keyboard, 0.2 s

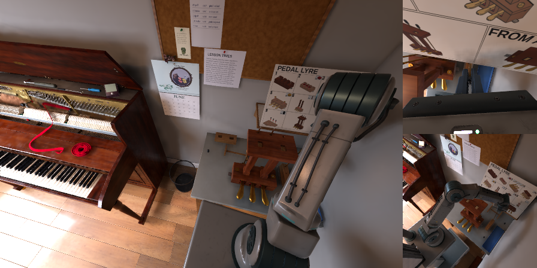R 558 553 451, 0 99 16, 100 -1 4, 5. Base. Camera 920, 0 76 65, 100 0 0

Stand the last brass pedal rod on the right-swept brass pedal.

> r4 x5
